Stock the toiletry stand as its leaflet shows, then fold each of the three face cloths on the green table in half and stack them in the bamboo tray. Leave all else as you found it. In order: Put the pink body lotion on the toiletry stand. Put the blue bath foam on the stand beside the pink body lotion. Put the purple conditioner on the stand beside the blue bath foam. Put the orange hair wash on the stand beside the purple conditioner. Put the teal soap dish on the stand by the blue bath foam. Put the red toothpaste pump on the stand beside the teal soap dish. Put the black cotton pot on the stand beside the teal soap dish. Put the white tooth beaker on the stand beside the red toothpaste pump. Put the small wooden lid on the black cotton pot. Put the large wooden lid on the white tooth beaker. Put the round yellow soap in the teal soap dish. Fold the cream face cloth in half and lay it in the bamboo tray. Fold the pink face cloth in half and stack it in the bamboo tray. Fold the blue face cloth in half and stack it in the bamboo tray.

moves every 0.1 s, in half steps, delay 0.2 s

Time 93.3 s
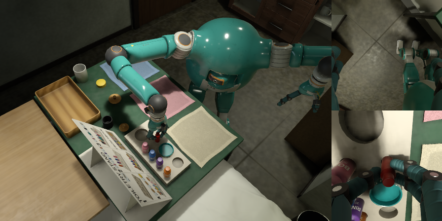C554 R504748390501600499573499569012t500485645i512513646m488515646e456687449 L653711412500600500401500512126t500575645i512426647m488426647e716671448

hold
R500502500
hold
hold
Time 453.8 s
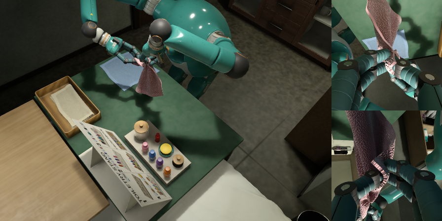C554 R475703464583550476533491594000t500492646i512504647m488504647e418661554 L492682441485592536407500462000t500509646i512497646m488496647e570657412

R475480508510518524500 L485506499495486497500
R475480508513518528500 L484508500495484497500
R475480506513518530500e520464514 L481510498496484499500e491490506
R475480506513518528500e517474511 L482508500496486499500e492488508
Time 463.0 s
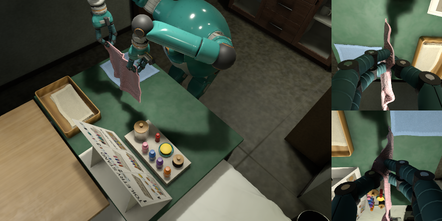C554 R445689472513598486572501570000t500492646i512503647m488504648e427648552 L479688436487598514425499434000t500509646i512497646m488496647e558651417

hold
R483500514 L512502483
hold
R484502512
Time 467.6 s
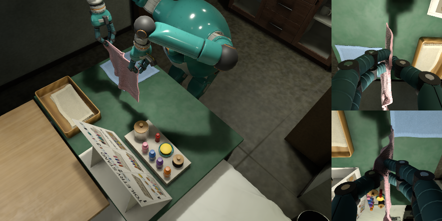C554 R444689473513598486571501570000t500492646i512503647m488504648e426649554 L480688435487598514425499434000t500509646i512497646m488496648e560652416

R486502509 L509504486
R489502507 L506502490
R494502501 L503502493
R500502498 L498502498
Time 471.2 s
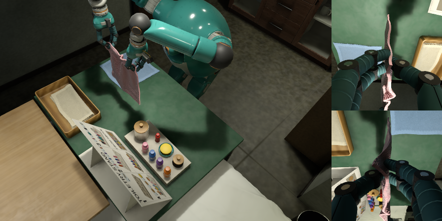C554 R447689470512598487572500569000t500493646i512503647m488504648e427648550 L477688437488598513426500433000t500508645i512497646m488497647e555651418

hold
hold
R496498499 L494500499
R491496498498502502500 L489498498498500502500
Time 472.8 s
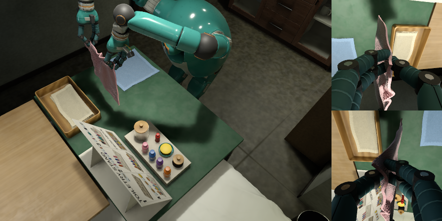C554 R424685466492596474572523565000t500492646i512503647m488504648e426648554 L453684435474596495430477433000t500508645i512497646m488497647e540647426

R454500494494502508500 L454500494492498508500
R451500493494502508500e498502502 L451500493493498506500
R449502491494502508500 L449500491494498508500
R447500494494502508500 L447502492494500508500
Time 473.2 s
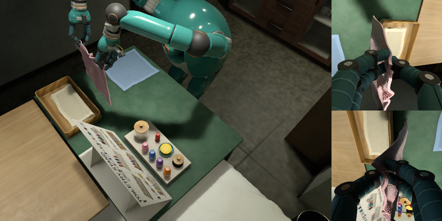C554 R413685465487594469572530563000t500492646i512503647m488504648e424650555 L443684434469594489432470433000t500508645i512497646m488497647e533648430

R447500494494502508500 L449500493494500508500
R449502493494502508500 L451502493494498508500
R453502492493500506500 L453500492494498508500
R457500493493500506500 L457500491493498506500
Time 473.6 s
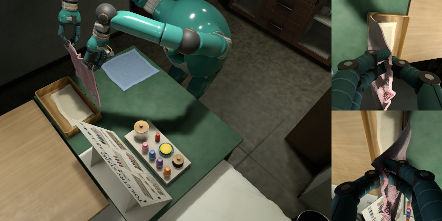C554 R402685463482592465571537560000t500492646i512503647m488504648e423652555 L432685432464592485434464434000t500508645i512497646m488497647e525650434

R462500494495502505500 L462500494493498506500
R467502497495502505500 L468502495495500505500
R475502498495500505500 L477502497497500505500
R483502498497500505500 L483502498497500505500
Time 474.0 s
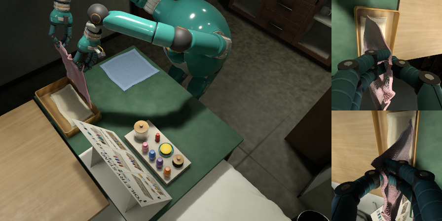C554 R394685462478590462570541558000t500492646i512503647m488504648e422654555 L423685431461590481436459435000t500508645i512497646m488497647e518652439

R490504500498502502500 L488504501497500505500
R494506501498502502500 L494506499
R496510501497500503500 L496512501498498502500
R496516501 L496514501
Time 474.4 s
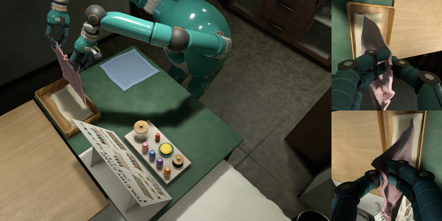C554 R391686462476589460569544557000t500492646i512503647m488504647e422654555 L420686431458589480438456436000t500508645i512497646m488497647e517653440

R496518501 L496516501498500502500
R496518501 L498518500
R498516500498500502500 L498518500498500500500
R498516500 L498516500498500500500
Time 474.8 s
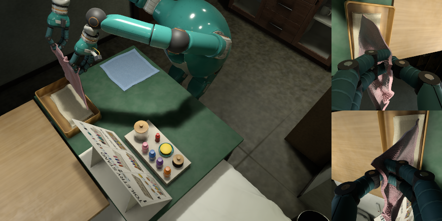C554 R390689462476588459569545557000t500492646i512503647m488504647e421656557 L420689431457588479439454436000t500508645i512497646m488497647e518654438

R498512500 L498512500
R500508500 L500508498
R500504500 L500504500
hold
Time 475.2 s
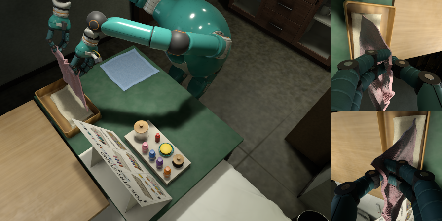C554 R390692462475587459568546557000t500492646i512503647m488504647e420657558 L419692431457588478439454436000t500508645i512497646m488497647e518655438

hold
hold
hold
hold
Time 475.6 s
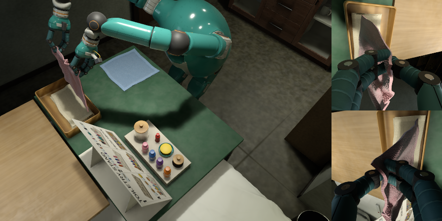C554 R390692462475588459568546557000t500492646i512503647m488504647e420657558 L419692431457588478439454436000t500508645i512497646m488497647e518655438

hold
hold
hold
hold
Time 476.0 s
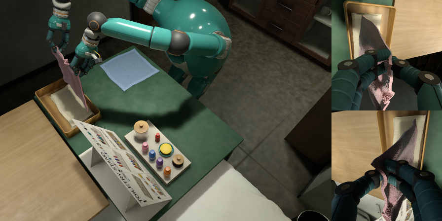C554 R390692462475588459568546557000t500492646i512503647m488504647e420657558 L419692431457588478439454436000t500508645i512497646m488497647e518655438

hold
hold
R500502500 L500502500
R500506500 L502506502
R500510500 L505510503
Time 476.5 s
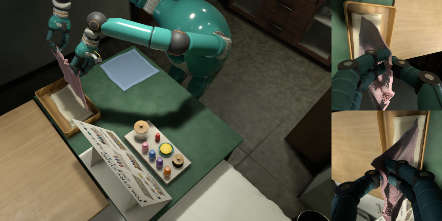C554 R390692462475588459568546557000t500492646i512503647m488504647e420657558 L419692431457588478439454436000t500508645i512497646m488497647e518655437

R500512500 L505512505
R500514498 L507514505
R498516498 L508518506
R498518498 L508520506
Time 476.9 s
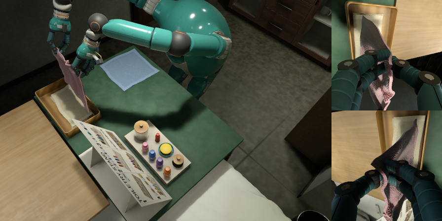C554 R390695462475588459568546557000t500492646i512503647m488504647e419658558 L421694432457588478439454436000t500508645i512497646m488497647e519655436

R498520498502500498500e500500500 L505520505502500498500
R498520498 L503518503
R498516498 L502516502
R495518497 L500516498502500500500
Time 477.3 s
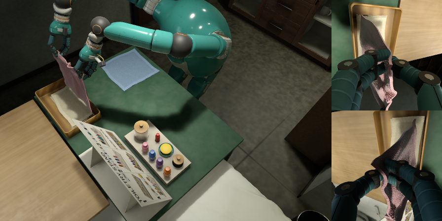C554 R389699461476588459569545557000t500492646i512503647m488504647e419658558 L422699433458588478438455436000t500508645i512497646m488497647e520656434

R495514495502500500500 L494514493
R491514490 L487514489502502498500
R487514489502500498500 L484514485
R485514487 L482514484
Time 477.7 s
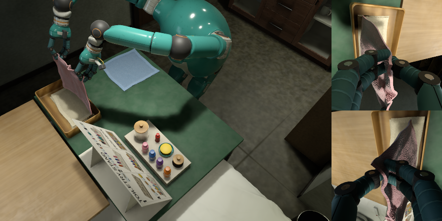C554 R388702460476589460569544557000t500492646i512503647m488504647e419660556 L421702431459589480438456435000t500508645i512497646m488497647e519658434

R484516485 L480516482
R484518485 L479520480
R484522485 L479522480
R484526483498500502500 L479526478
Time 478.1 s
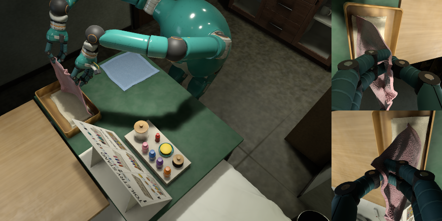C554 R385706457477589461569543558000t500492646i512503647m488504647e418662552 L416705428459589480437456436000t500508645i512497646m488497647e515662436

R481528482 L478528476498500502500
R480530482498502502500 L476530475497498503500
R479530480497502503500 L476530475497498503500
R480530482 L477528479497500503500
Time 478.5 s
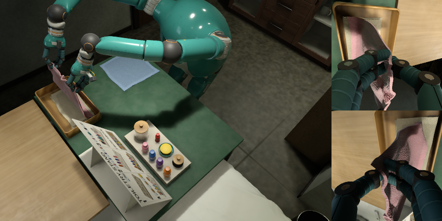C554 R381712453476588460569545557000t500492646i512503647m488504647e418665548 L411711423458588479438455435000t500508645i512497646m488497647e510667437

R482528484498500502500 L479528478
R484528483497500505500 L479528478497500503500
R482528484 L479530480497498505500
R482530484495502505500 L480530482495498505500
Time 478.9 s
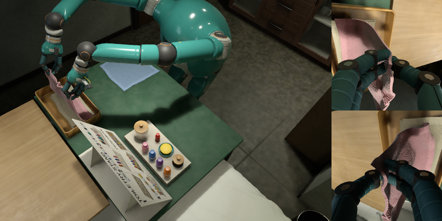C554 R377718449474587458568547556000t500492646i512503647m488504647e417669545 L406718418457587478439453436000t500508645i512497646m488497647e506674440

R482530484495502505500 L481532480495498505500
R482530484495500505500 L479530480493500506500
R482530484495500505500 L481528480493500506500
R487526487495502505500 L484526483495498505500
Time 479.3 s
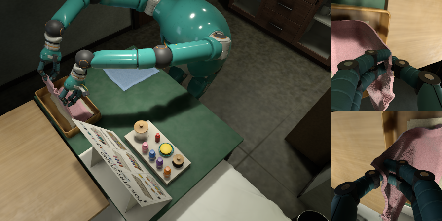C554 R373724446471585456567551554000t500492646i512503647m488504647e417673542 L402724414454585474441449437000t500508645i512497646m488497647e503679443

R488522491495502505500 L486522485495498505500
R490514492 L490516490
R495510495497500503500 L492508494498500502500
R497504497 L495504497
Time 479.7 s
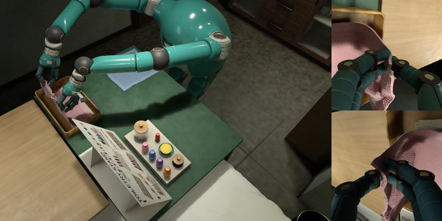C554 R370729443468583454566555552000t500493646i512503647m488504647e417676540 L399729411451582471443445439000t500508645i512497646m488497647e500684446

hold
hold
hold
hold
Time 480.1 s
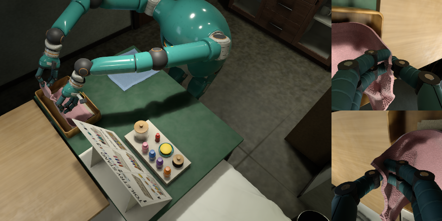C554 R370730443467582453565556552000t500493646i512503647m488504647e416677540 L398729411451582471444445439000t500508645i512497646m488497647e499685447

hold
R500504502 L502504502
R503508503 L503508503
R506516507 L505514505
R508520508 L508520508
R509522510 L508522508
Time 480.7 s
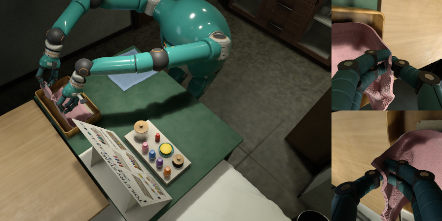C554 R370731443467582453565556552000t500493646i512503647m488504647e416677541 L399730411451582471444445439000t500508645i512497646m488497647e501685444

R509522510 L509522510
R509522510502500498500 L511522512
R509520512503500497500e499496506 L511520514502500498500
R511520514503500497500 L513520513503502495500
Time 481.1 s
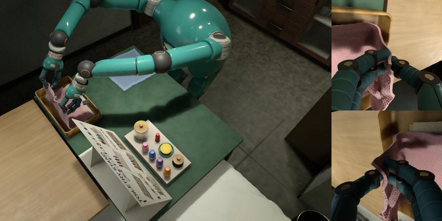C554 R372736445467582453565556552000t500493646i512503647m488504647e415678544 L401735413451582471444445439000t500508645i512497646m488497647e504684439

R514520515505500495500 L514522515505502495500
R514520515505498495500 L513522513505500495500
R513520513505498495500 L513520513507500494500
R511520514505498495500 L511518514507502494500e502498498
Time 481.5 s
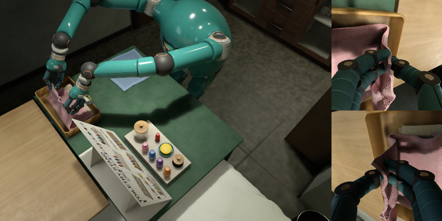C554 R375740449470584455567552553000t500492646i512503647m488504647e415678545 L403740416453584474442448438000t500508645i512497646m488497647e506684437

R511518514507500494500 L511518512505502495500
R511518512506500492500 L511518512505502493500
R510516510505498493500 L512518509505500493500
R510518510505498495500 L510516510505500495500
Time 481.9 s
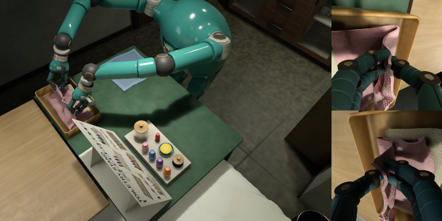C554 R377744451474587459568547556000t500493646i512503647m488504647e414679546 L406744419456587477439453436000t500508645i512497646m488497647e506684436

R509516510505498495500 L509514510505502495500
R508514508506498492500 L509514510507502494500
R508514508506500492500 L508516508506502492500
R508514508507500494500 L508516508506502492500
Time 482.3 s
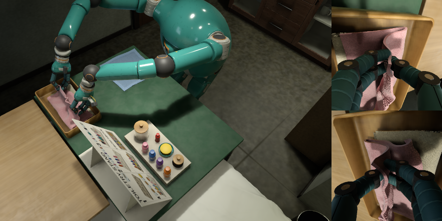C554 R380748454479590462570542559000t500493646i512503647m488504647e414680546 L408747421460590481437458435000t500508645i512497646m488497647e506685436

R506514507507498494500 L508514508506500492500
R503510505505498495500 L506510507505500495500
R503508503503500495500 L503506503503500497500
hold
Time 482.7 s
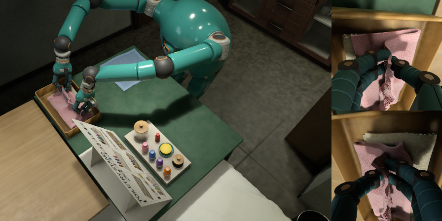C554 R381751455483593466571535561000t500493646i512503647m488504647e414681545 L410751423465593486434465434000t500508645i512497646m488497647e505687437

hold
hold
R500492500 L500494500
R500486500 L500486500
R500474500 L500474500
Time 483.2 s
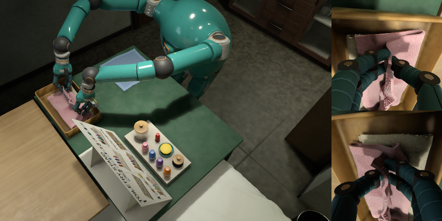C554 R381751456484593467572534561000t500493646i512503647m488504647e414681545 L411751423466593487434466433000t500508645i512497646m488497647e505687437

R498466498 L498464500
R498456498 L498456498
R498452498 L500454498
R498450498 L500452498
